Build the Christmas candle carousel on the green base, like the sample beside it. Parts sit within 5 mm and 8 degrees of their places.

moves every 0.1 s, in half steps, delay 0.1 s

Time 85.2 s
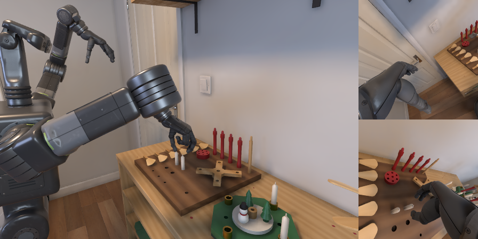C515 R498583432499600499599501485035t515522624i524572625m506572625r490540566l478539560e485517360 L405497507500600500414500448096t515512623i521394624m504394625r487393622l472396602e340508520

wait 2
R500498496
R501498494
R501498494
hold
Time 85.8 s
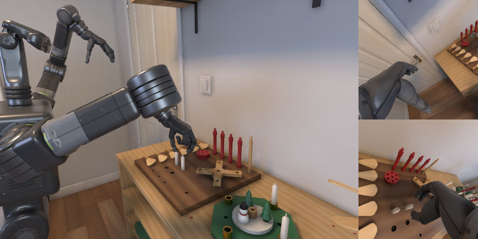C515 R498583432499600500599501485035t515522624i524572625m506572625r490540566l478539560e485517359 L405497507500600500414500448096t515512623i521394624m504394625r487393622l472396602e340508520

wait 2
R500508498t500505500i500495500m501495500
R500518498502498498500
R500532498t500505500i500495500m500495500
R500542496t500505500i500495500m500495500
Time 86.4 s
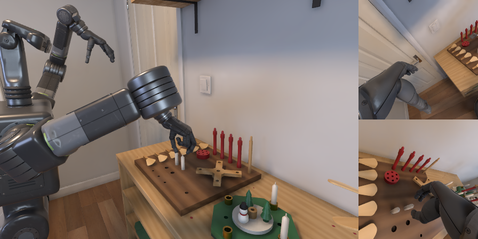C515 R498585432500600500599500486028t515525624i524568625m507568625r490540566l478539560e485518359 L405497507500600500414500448096t515512623i521394624m504394625r487393622l472396602e340508520

R500538498t500504500i500495500m500495500
R498526498t500504500i500495500m500495500
Rt500504500i500495500m500495500
R498502498t500505500i500495500m500495500
